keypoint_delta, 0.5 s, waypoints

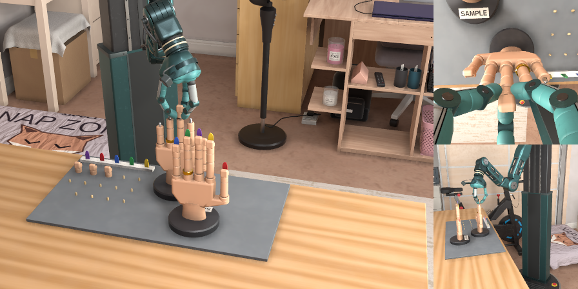R -83 709 1464, 0 100 -1, -69 1 73, 11, tips 0 -13 150, 13 8 150, -11 6 150. Base. Camera 1792, 0 48 88, 100 -1 0

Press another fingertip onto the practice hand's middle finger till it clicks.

R500515500492501509506500493t500518490i475486482m524488484 B500500500
